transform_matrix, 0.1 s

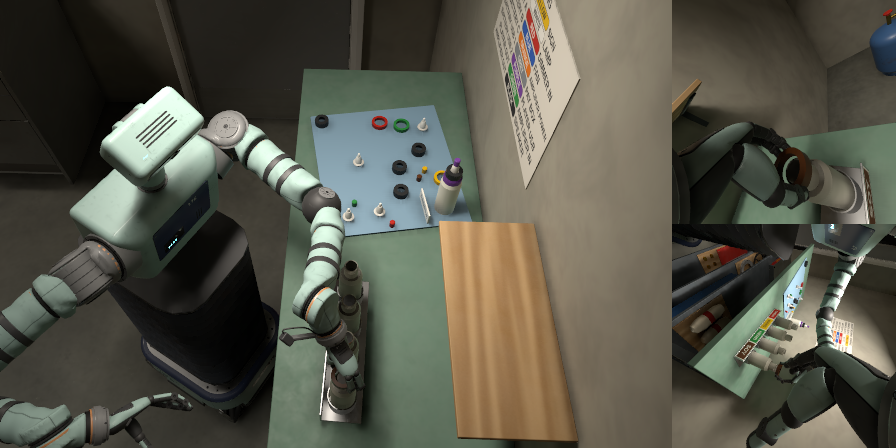R 406 -378 247, 84 9 -53, -10 99 0, 81, tips 13 -10 103, 18 89 104, 3 90 105. L 617 -102 191, 0 0 -100, -96 29 0, 45, tips 12 -10 104, 21 -67 105, 6 -68 105. Base. Camera 792 -420 1306, -29 47 -83, 85 53 0
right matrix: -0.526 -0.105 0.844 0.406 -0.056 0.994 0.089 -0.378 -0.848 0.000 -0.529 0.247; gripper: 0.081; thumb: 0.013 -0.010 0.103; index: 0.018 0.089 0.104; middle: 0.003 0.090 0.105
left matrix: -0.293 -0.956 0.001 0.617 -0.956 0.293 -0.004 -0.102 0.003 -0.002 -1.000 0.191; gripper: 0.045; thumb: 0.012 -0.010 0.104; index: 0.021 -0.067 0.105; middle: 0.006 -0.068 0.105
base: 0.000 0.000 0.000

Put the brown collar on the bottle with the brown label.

right matrix: -0.526 -0.105 0.844 0.406 -0.056 0.995 0.088 -0.378 -0.848 -0.001 -0.529 0.247
left matrix: -0.293 -0.956 0.001 0.616 -0.956 0.293 -0.003 -0.102 0.003 -0.002 -1.000 0.185; gripper: 0.030; thumb: 0.014 -0.028 0.102; index: 0.020 -0.058 0.104; middle: 0.005 -0.060 0.103
